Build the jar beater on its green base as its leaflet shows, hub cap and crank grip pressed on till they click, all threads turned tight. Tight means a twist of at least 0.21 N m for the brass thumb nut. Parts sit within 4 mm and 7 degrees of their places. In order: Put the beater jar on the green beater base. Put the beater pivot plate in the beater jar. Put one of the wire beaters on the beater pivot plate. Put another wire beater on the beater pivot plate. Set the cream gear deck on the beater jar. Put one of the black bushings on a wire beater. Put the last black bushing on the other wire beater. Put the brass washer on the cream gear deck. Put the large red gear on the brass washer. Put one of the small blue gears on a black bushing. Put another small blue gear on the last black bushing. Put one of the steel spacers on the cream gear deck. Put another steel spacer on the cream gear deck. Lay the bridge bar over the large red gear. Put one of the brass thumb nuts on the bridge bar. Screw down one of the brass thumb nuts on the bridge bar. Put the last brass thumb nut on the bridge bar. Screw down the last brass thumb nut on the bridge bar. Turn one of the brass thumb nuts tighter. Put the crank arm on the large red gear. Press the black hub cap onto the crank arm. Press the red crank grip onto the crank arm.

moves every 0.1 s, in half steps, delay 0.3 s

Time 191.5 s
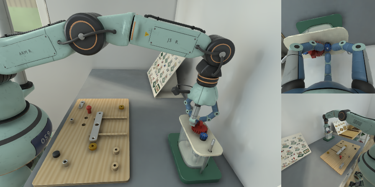C530 R554588356500600500559500581023t500479632i517509632m484509632e467517361

hold
hold
hold
R500500500
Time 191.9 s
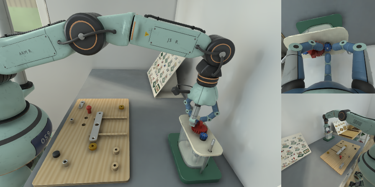C530 R554588356500600500559500581027t500477632i518510632m482510632e467517361

R500498500
hold
hold
Rt500502500i501501500m499501500
hold
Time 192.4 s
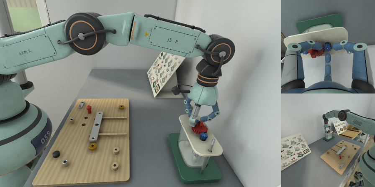C530 R554587356500600500559500581029t500475633i519510633m481510632e467517361

R500494500
R500468500
R500440500
R498432500
R498440500
R500466500
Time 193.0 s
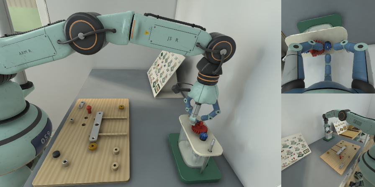C530 R554584356500600500559500581030t500477633i520511633m481511632e467517361

Rm500501500
R500500500
hold
hold
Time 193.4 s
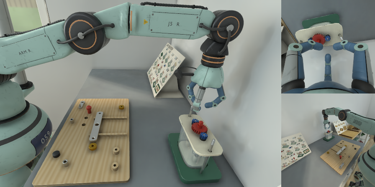C530 R554572356500600500559499581030t500477633i520511633m480511632e467517361

Rt500493506i506504506m493503506
Rt500478513i522513514m478512514
Rt500458516i537522516m463521516
Rt500454509i543525508m457525508
Rt500464501i530517501m470518501
Rt500479497i518510497m482511497
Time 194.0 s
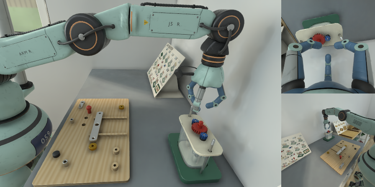C530 R554572356500600500559500581044t500469639i526515639m474515638e467517361

hold
hold
R487490495t500505500i495497500m505497500
R471484492t500515500i490494500m511494500
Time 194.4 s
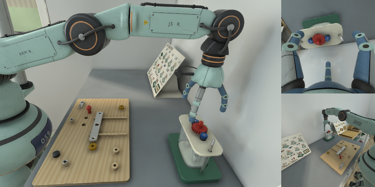C530 R554572356500600500559500581140t500422647i567539648m433539647e467517361

R453486489i490495500m510494500
R439498486500498500500t500510500i491495500m510494500
R432506485t500505500i491495500m510494500
R428514484t500504500i491495500m510494500
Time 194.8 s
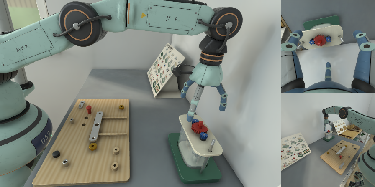C530 R551570355500600500559500581135t500424647i565537647m435538647e464509361

R426518484500498502500t500504500i491495500m510494500
R426518484t500506500i491495500m510494500
R428520484500498502500t500507500i491495500m510494500
R428522484t500508500i490494500m510494500
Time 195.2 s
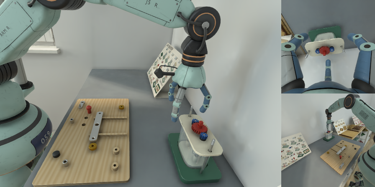C530 R536572352501600500558499582109t500436647i554531647m448530647e451489360

R426522484500498500500t500509500i490494500m510494500
R428522484500498500500t500509500i490494500m510494500
R428522484500498502500t500508500i490494500m510494500
R430522482500498502500t500511500i489494500m511494500
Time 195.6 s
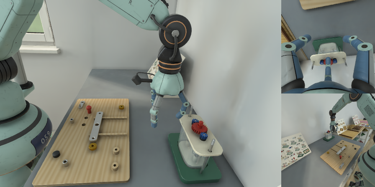C530 R520576348500600500556499583087t500443647i544525647m459524647e440478359

R428522482t500512500i489494500m511494500
R426522484500498502500t500512500i488493500m511494500
R428520484t500513500i493496500m505497500
R430520484500498500500t500513500i494497500m504497500
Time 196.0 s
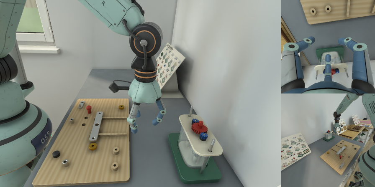C530 R504581345501600500555499583062t500454647i532518647m470517647e431471359

R428522482500498500500i498499499m501499499
R428522482500498502500t500507497i488493495m511493495
R428522484t500505500i498499500m501500500
R430522484500498502500t500508498i491495497m508496497
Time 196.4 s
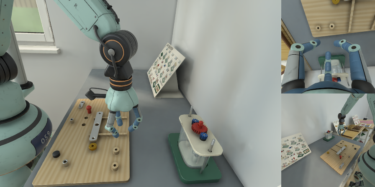C530 R487586342501600501554499584037t500470647i522513647m479512647e423466358

R428522484t500513495i487492493m513493493
R428522484498498502500t500500501i503502501m497502501
R428524482
R430524482500498500500i511506505
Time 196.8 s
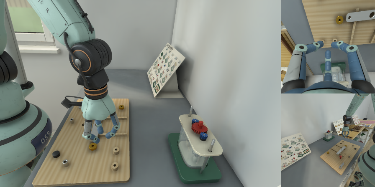C530 R471591338500600501553499585023t500478646i516509646m484509645e416463357

R430524484500498500500t500497501
R434524485500498502500m498501501
R443526487
R455526489
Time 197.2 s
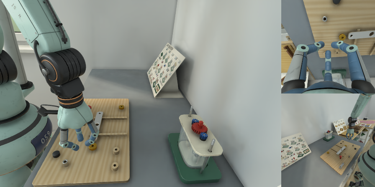C530 R455596335501600501552499586024t500479647i517510646m483510646e411461356

R473526493498498500500
R487524495
R494516499
hold
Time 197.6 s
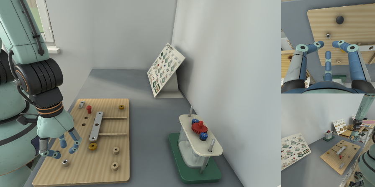C530 R443601332500600501551499586027t500478647i519511646m481511646e410461354

hold
hold
hold
hold
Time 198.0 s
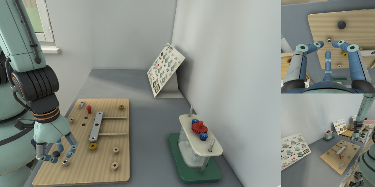C530 R441605332500600500550500587027t500478647i519511646m481511646e412462352

hold
R502516502
R501534504500500502500
R501544504
R501542504
R502534502
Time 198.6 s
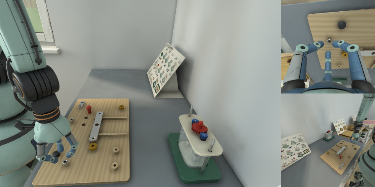C530 R441606332500600500550500587027t500478647i519511646m481511646e414463351

R500526502
R500514500
hold
R500500500
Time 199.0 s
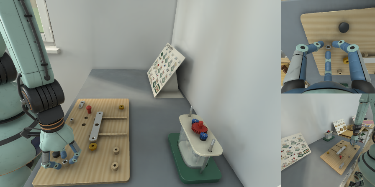C530 R441615333499600500550501587027t500478647i519511646m481511646e423468347

Rt500505500i496498500m504498500
hold
Rt500505500i496498500m504497500
Rt500505500i496497500m504497500
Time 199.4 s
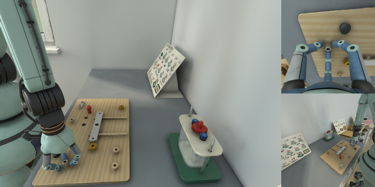C530 R441617333499600500550500587027t500478647i519511646m481511646e425469346

Rt500505500i496497500m504497500
Rt500502499i498499499m502499499
Rt500505498i494497497m506497497
Rt500509496i489494494m511494494
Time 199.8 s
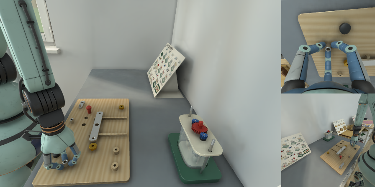C530 R441617333499600500550500587017t500484647i515509647m485508647e425469346

Rt500511495i487493493m513492493
Ri487493493
Rt500509495
hold
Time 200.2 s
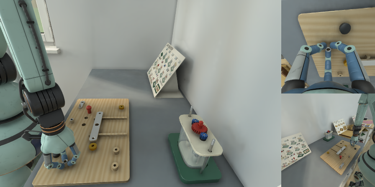C530 R441617333499600500550500587012t500487646i513507646m488507646e425469346

hold
R513474505
R533450510
R555444519500498500500
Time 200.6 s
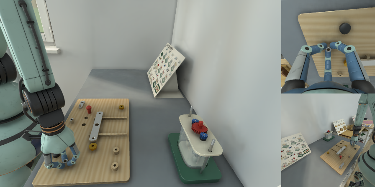C530 R441617333499600500550500587011t500488646i512507646m488507646e425469346

R578448527502498500500
R592454530502498500500
R596460531
R598462533
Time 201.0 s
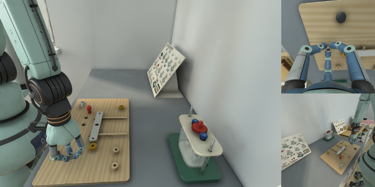C530 R448608335500600500550501587011t500488646i512507646m488507646e419465352

R598464533502498498500
R596464531
R598464531500498498500m513494493
R598464531500498500500
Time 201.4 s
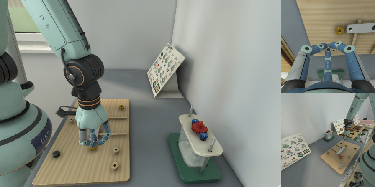C530 R469599341499600500549501587011t500488646i512507646m488507646e421465357

R598464533
R598466533500498498500
R596466531
R596464531502498498500
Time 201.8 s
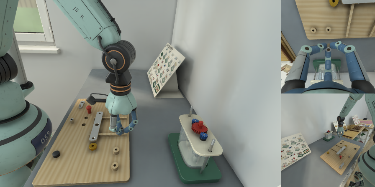C530 R490591348499600500547501588011t500488646i512507646m488507646e428469360

R596466531
R598466531500498498500
R598466533500496498500
R598466531
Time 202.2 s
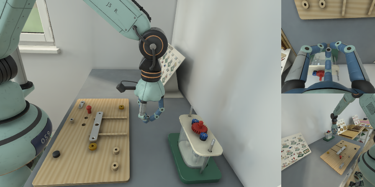C530 R512583355499600500546500589011t500488646i512507646m488507646e438476362

R598468531
R588476527500498498500
R579482525
R555498519
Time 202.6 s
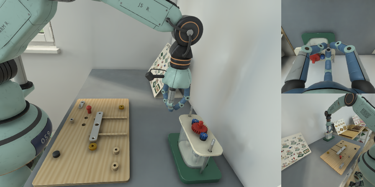C530 R534575361499600500545500590011t500488646i512507646m488507646e451489364

R533516510
R516514503
hold
Rt500508496i486494493m512492493
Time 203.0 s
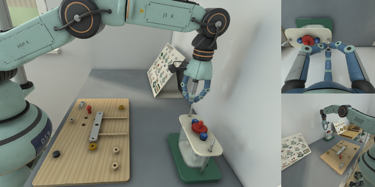C530 R551572367499600500544500590011t500488646i512507646m488507646e464509367

hold
hold
hold
hold
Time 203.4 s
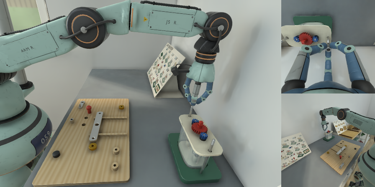C530 R553574367500600500544500590011t500488646i512507646m488507646e466514367

R500502500
R500506500
R500508500498500502500
R498508500
R498508500m513494493
